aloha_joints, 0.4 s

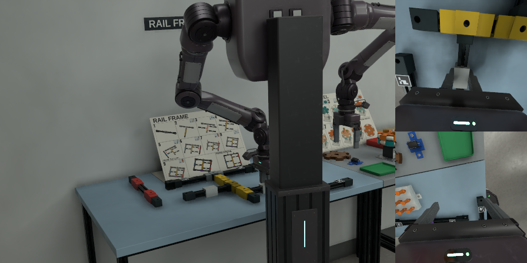R joints 75 83 -119 112 -49 -16 13, 298 -389 151, 0 0 -100, -99 -17 0, 110. L joints 40 8 -101 77 -56 -43 74, 253 -33 16, 0 0 -100, 97 25 0, 30. Torso joints 901. Base. Camera -1293 496 602, 96 -17 -21, -19 -98 -6
[0.692, 0.145, -1.768, 1.341, -0.978, -0.758, 1.299, 0.28, 1.307, 1.453, -2.070, 1.948, -0.854, -0.286, 0.227, 1.00, 0.901, 0.000, 0.000, 0.000]

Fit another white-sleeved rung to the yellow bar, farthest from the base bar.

[0.703, 0.137, -1.787, 1.333, -0.971, -0.743, 1.309, 0.40, 1.306, 1.452, -2.070, 1.947, -0.853, -0.286, 0.227, 1.00, 0.901, 0.000, 0.000, 0.000]
